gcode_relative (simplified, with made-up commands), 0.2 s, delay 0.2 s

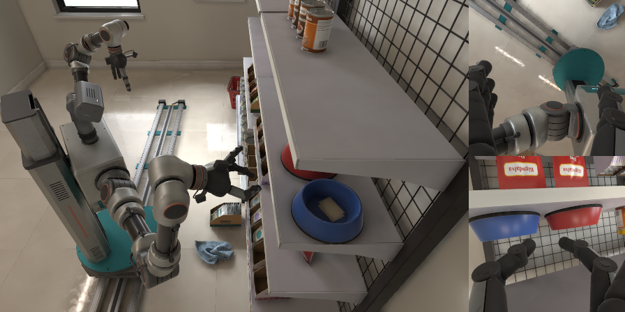R 374 -672 1071, 89 -18 -42, 23 97 8, 28, tips 0 -23 145, 23 102 129, 0 23 146, -23 103 129. L 289 300 949, 0 0 -100, 0 -100 0, 126, tips 0 76 145, 23 -74 147, 0 -74 147, -23 -74 147. Base. Camera 52 -1088 1633, 40 63 -67, 85 -53 1

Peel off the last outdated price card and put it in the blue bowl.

T1 G91 G1 X16.3 Y31.2 Z-30.1 A2.1 B-5.6 C2.6 S29.1
